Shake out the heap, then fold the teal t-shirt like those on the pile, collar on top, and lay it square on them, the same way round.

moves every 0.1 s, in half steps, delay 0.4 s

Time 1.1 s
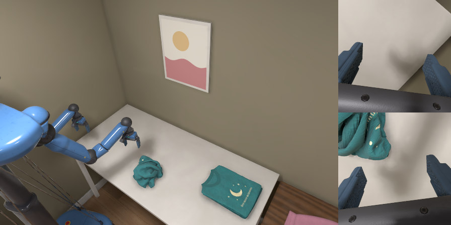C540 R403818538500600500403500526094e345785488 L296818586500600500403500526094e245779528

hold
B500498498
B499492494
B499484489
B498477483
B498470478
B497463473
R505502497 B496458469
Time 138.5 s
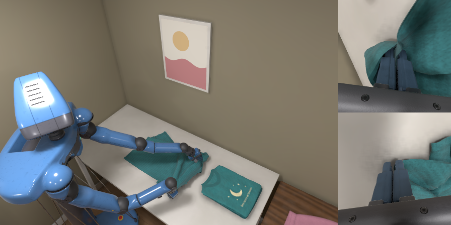C540 R469869462491597522433478571006e399821422 L534867536563577512424564491007e422796520

hold
hold
hold
hold
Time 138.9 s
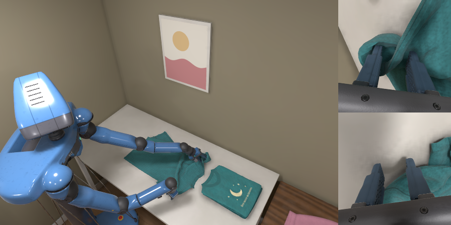C540 R469869462491597522433478571040e399821422 L535866536564576512424565491039e422796520

hold
hold
R502502502
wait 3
R500496500 L494506501
R502490500500502498500 L492500501
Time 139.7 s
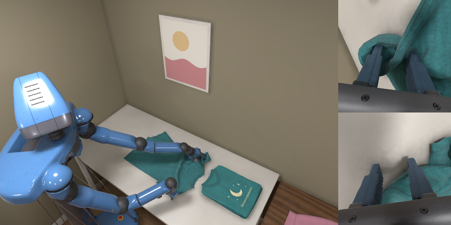C540 R469869462491597522433478571040e399821422 L535866536564576512424565491039e422796520

R502484500501502496500 L488492502
R502480498501502494500 L484484501
R505476497501504494500 L482474499
R507474495501504494500 L478470496
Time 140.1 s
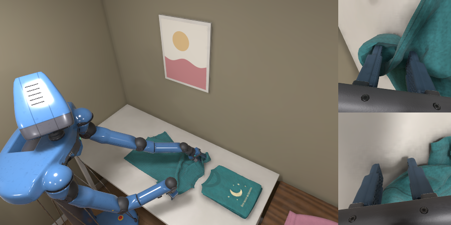C540 R469868462491597522433478571040e400821422 L534866536564576512424565491039e422797520

R509474493501502492500 L477472494
R509476493501502492500 L477474492
R509478493501504494500 L477472492
R511478492501506494500 L475474492500502502500
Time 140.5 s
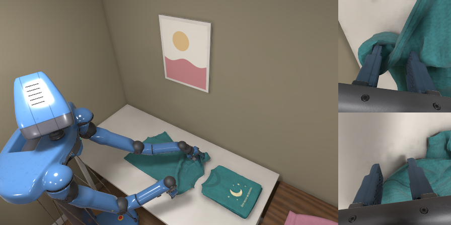C540 R470864462496597523434480573040e398822422 L531861536563576512424564491040e416805520

R514478490501512494500 L471474491505510505500
R514476486501520494500 L467472489511518506500
R517476481499526494500 L464472486515520509500
R522476477499526494500 L460472483515522509500
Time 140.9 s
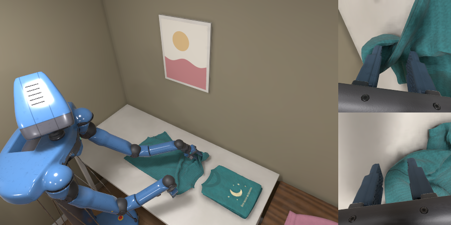C540 R472859461501597524435483574040e398822421 L526856535563576512424564491040e410812519

R525476472499526494500 L457470481515522509500
R526476468499526494500 L453470480514522511500
R528478466499528494500 L451470478514522511500
R529478462499528494500 L449472475515522509500
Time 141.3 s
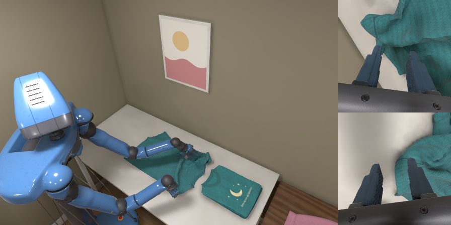C540 R475854458509597523445485582040e398822420 L519850533561579511421561504040e405816518

R529478460499526494500 L450472471515522509500
R529478460499526494500 L448474469514524511500
R531482459499526494500 L449478467514522511500
R529484458499526494500 L451480466514522511500
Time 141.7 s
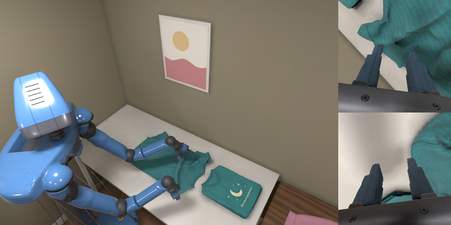C540 R482849450519596519465488593040e399822418 L508843527557582510419553526040e400820516

R527488460499528494500 L452484462514522511500
R525490461499528494500 L454488462515522509500
R523494461499526494500 L456494458515526509500
R521496461497524493500 L459498455513528508500
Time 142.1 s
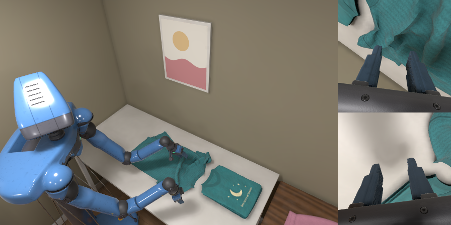C540 R489844441526595514483490598040e401821416 L496838521553584509422543546040e395824513

R518498464495522495500 L459500453509530508500
R518500464495522495500 L459500451509534508500
R518500462497524495500 L460502449509536506500
R516498462496524497500 L458504446507536505500
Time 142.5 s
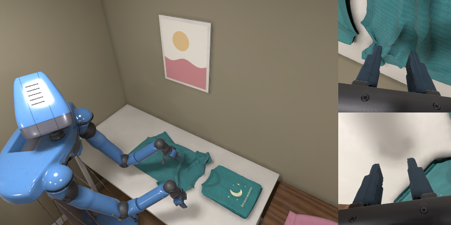C540 R493843433532594509501491600040e403820414 L487835513549586510429534562040e390827510

R514498462494522497500 L457504444507536505500
R512500462495522495500 L457504444507534505500
R512500462495522495500 L455506444509534508500
R512500462494522497500 L453508442509536508500
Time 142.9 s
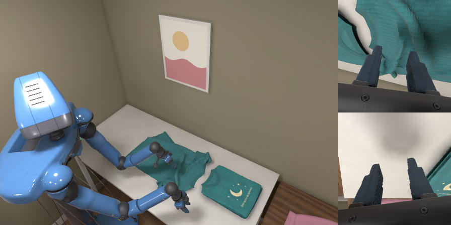C540 R497843425536593500518493598040e404820413 L478836502547588504445525580040e385829507

R512500462494522497500 L451510441507536505500
R511502459497522495500 L451512439507536505500
R508500461497522495500 L452512437507534507500
R508500461494522497500 L448514437509534508500
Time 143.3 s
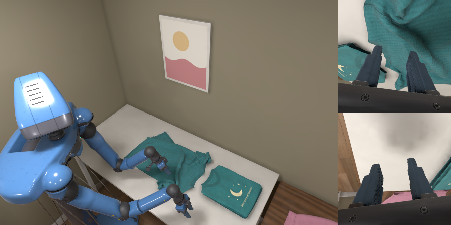C540 R501843415538592489536496593040e405819412 L467837488542590497471517594040e380831504

R509502459494524497500 L446518436509536506500
R507502459495524495500 L448520435507536505500
R507504459495522495500 L446522434507536507500
R507502461496522497500 L446522434507536507500
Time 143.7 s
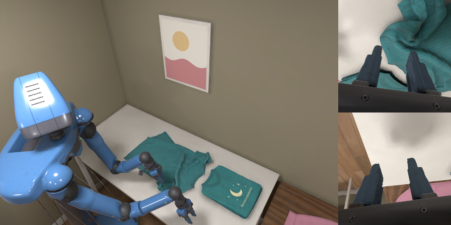C540 R503843408538591481550498587040e406818411 L458839476538592492493511599040e375833502

R504504462496520497500 L448524437507532505500
R504504464496518497500 L453524442507530505500
R503502472496514497500 L465518456505522505500
R501500484496510497500 L477512470502514502500
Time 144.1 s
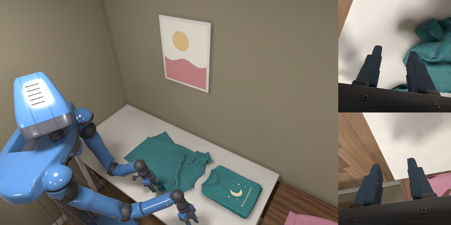C540 R505844398535588470566499575040e408817409 L444844460530595489524504597040e370834499

R499502494 L488506486500508502500
L494502497
hold
hold
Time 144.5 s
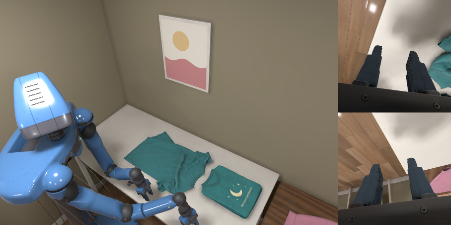C540 R506845391533587463575500566040e410815408 L436849449525596488542500591040e367835496

hold
hold
L500498500
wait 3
B500500502
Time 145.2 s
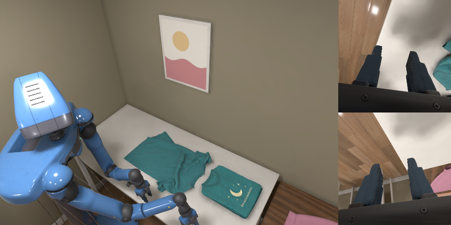C540 R506845390533587462576500565040e410815408 L434849448524596487544501590040e366835496

B500499507
R500498500 L498500500 B501499514
B502498522
B502498530
B503497537
B503496544
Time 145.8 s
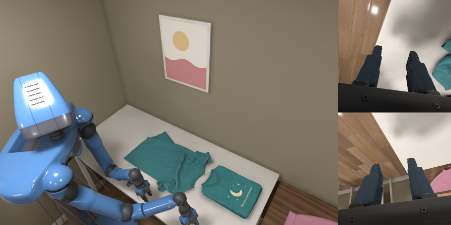C540 R506845391533587462575500566040e410815408 L435849448524596488544501590040e366835496

B504495550
B504495556
B504495561
B505495566
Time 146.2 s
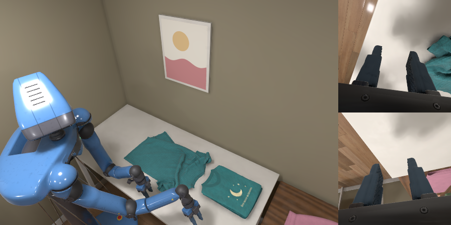C540 R512845404536587465570500571040e415815415 L436849455525596490537501593040e363835499

B505494571
B506494575
B506494577
B506494579
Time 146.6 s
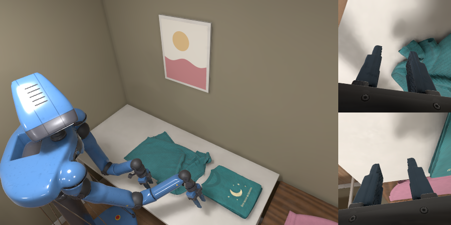C540 R520845436541587472556500583040e423815428 L436849473526596494519501598040e358835502

B505493581
B506493583
B506493583
B506493582
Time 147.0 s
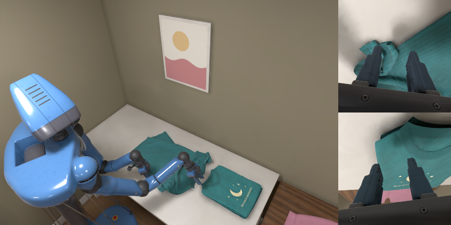C540 R523845478547587482536500593040e430815448 L433849495527596500496501600040e349835505

B506493580
B506494578
B506494576
B505494573
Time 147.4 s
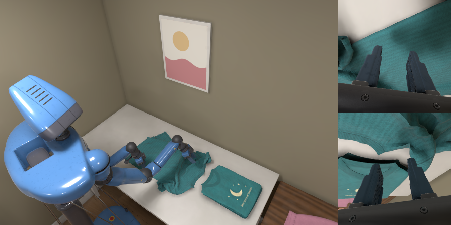C540 R514845524550587494511500599040e432815471 L423849517526596507471501596040e340835506

B505494569
B505495564
B504495559
B503496554
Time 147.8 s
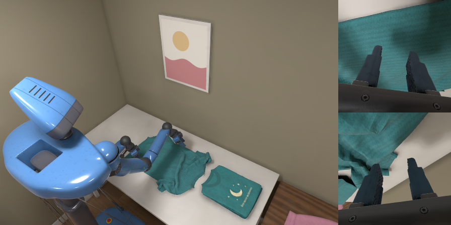C540 R498845559550587505490500599040e428815493 L410849534524596512452501588040e330835505

B503496548
B503496540
B503497533
B502498527
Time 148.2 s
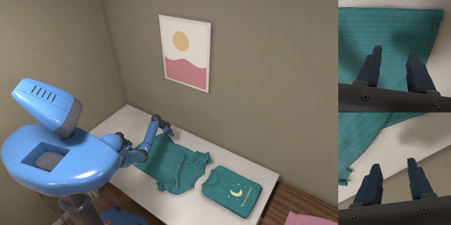C540 R473845593547587516468500595040e421815510 L393849548521596517433501574040e323835503

B501499519
B501499511
hold
hold
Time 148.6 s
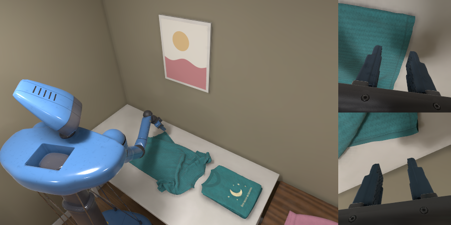C540 R457845608545587522457500590040e415815520 L383849554518596520425501566040e318835500

R502502500500500500510 L502502500500500500510
R504512503 L500508500498500502500
R505524505498500500500 L500520500494500501500
R511542510 L500534500491500503500
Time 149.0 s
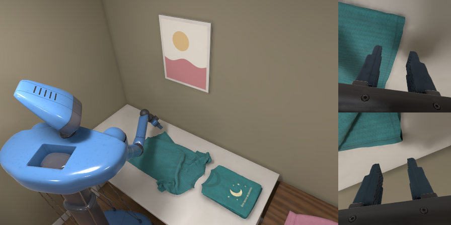C540 R450845614544587524452500588040e413815523 L379849556517596521422501562040e317835499

R516554515496502497500 L500544498487500504500
R516560515496502497500 L502548498485500506500
R514558512496502497500 L502548500485500506500
R511550508496502497500 L500542498485500506500
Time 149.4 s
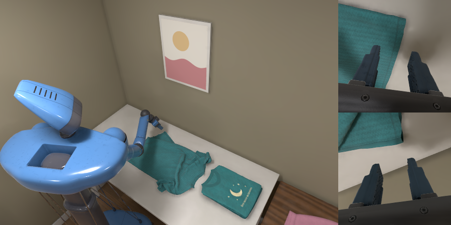C540 R451847614544587523452501588040e413815524 L379851556517597519422502562050e317835500

R507540505496502497500 L498536498487500504500
R504534503 L498530498
R502528502 L500526498
R502522502 L500522498
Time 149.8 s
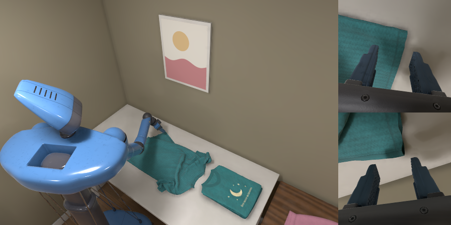C540 R454859617545587521453504588050e414812526 L380861556513599510422505562050e317834501

R502516500 L500518500
R500510500 L500512500
L500506500
R500502500
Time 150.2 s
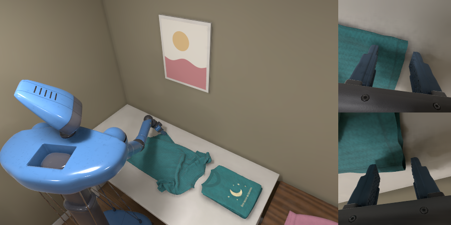C540 R455868618547586518454506589050e415809529 L379869555511599502421507561050e317834501

hold
hold
hold
hold
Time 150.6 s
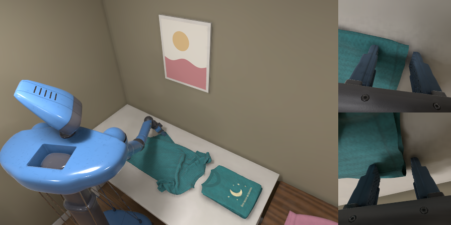C540 R456871618547586518454506589050e415809530 L380872555511599503421507561050e317834501

hold
L498502502
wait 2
R500504500500500500497 L500504500500500502497
hold
R500506500
hold
R500504500498500500497 L500504500498500498497
hold
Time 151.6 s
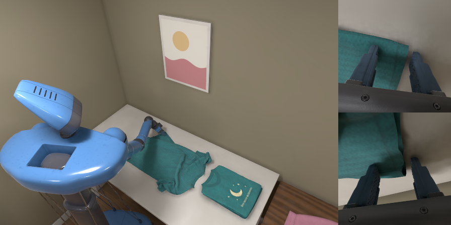C540 R456871618547586519454506589050e415809530 L379872555511599503421507561050e317834501

R500504498498500500497 L500504500500500500497
hold
R500504498500500502497 L502504500498500500497
hold
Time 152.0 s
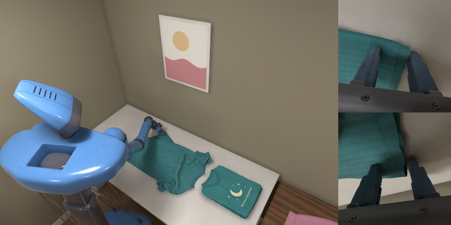C540 R455871619547586519454506589044e415808530 L379872555511599503421507561044e317834501

R503504496498500500497 L502504498500500498497
hold
R502504498498500500497 L502504498500500500497
hold
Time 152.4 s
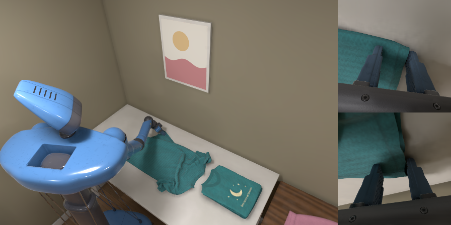C540 R455871619547586519454506589039e415808530 L379872556510599503421506561038e317834501

R502504498500500500497 L502504498498500498497
L502504498498500498500
R502504498500500500497 L502504498498500500497
hold
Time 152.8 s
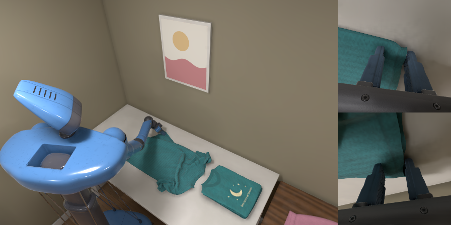C540 R455871619547586519454506589033e415808530 L379872556510599503421506561033e317834501

R502504498500500500497 L502504498500500500497
hold
R500504500500500500497 L502502500500500498497
hold
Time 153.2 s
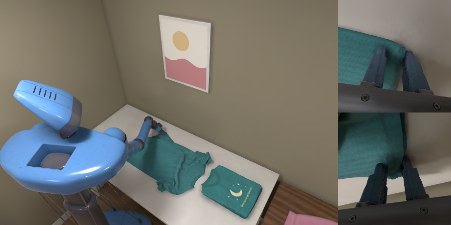C540 R456871619547586519454506589028e415809530 L379872556510599503421506561029e317834501

R500504500500500502497 L500502500498500500497
hold
R500504500500500500497 L500502502500500500497
hold
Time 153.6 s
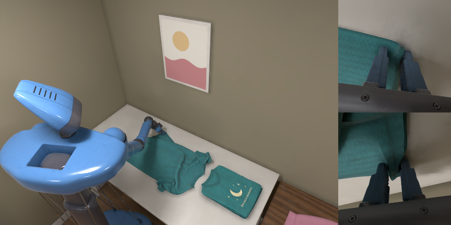C540 R456871618547586519454506589022e415809529 L379872555511599503421506562023e317834501

R500504502500500500497 L500502500500500500497
hold
R500506500500500502497 L500504502500500500497
hold
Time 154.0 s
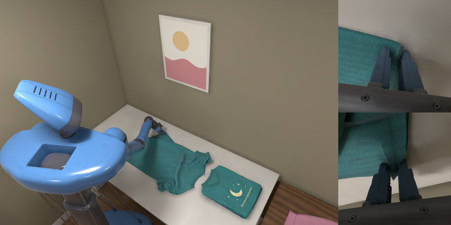C540 R456871618547586519454506589017e415809529 L379872555511599502421507561018e317834501

R500504500500500500497 L500504502500500500497
hold
R500506502500500500497 L500504502502500500497
hold
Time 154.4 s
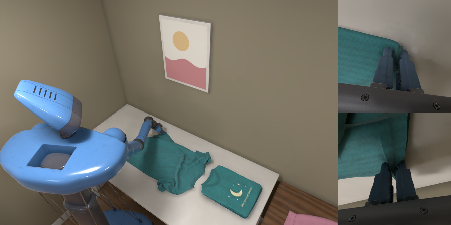C540 R456871619547586519454506589012e415809530 L379872555511599502421507561012e317834501

L500504500500500502500
hold
hold
R500506500500500502508
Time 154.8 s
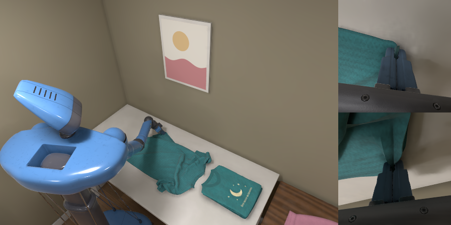C540 R456871618547586519454506589005e415809530 L379872555511599503421507561005e317834501

hold
hold
hold
R498506500500500500490 L500504502500500500490
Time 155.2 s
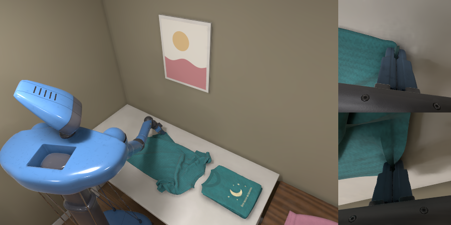C540 R456871619547586519454506589005e415809530 L379872555511599502421507561005e317834501

hold
R500506500
hold
hold
hold
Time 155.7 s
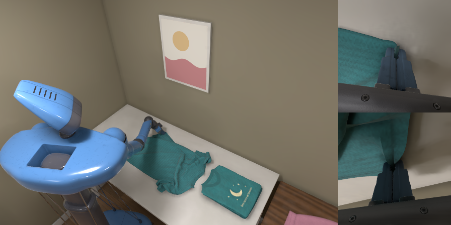C540 R456871619547586519454506589006e415809530 L379872555511599502421507561005e317834501

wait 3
R498496502500496502500 L500492500504500499500
R495486503501494504500 L498478500509498497500
R495466507505488505500 L498458498515498496500
R490450509507484505500 L499440496519498495500
R487440508509482506500 L499430492522498491500
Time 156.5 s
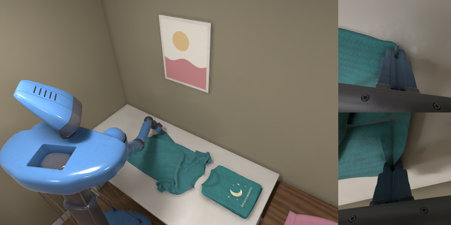C540 R456871618547586519454506589004e415809530 L379872555511599503421507561004e317834501

R484438510509480506500 L498430489522500489500
R482438513509480506500 L498432488519500485500
R479440515508480503500 L498434486513500480500
R479438515508480503500 L499436484512502478500
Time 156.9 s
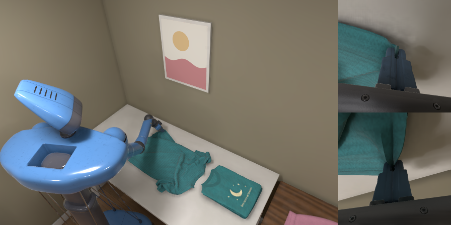C540 R454863620541587526445501584004e415812526 L379862555515598515421503561004e315835498

R475436516508480503500 L497438481512502478500
R473436516508482501500 L496440477512500478500
R471438515510482502500 L496442475512502478500
R471442515508482501500 L496446475512502478500
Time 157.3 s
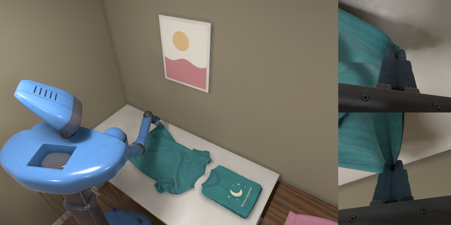C540 R450849623534586538433493574004e415815524 L379847552527592527421505562004e312836494

R471448515508484501500 L494452475511500480500
R478460513506488501500 L495464481509500485500
R484474510504492501500 L496478487506502491500
R493486505 L499490494
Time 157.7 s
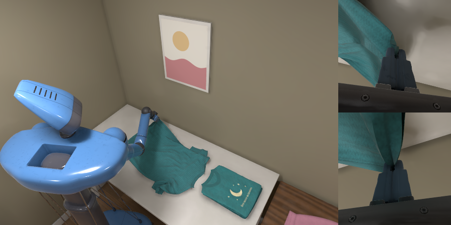C540 R444835626526584548424488564004e415814524 L378834547543584535424512563004e307838490

L500498498500500498500
hold
hold
hold
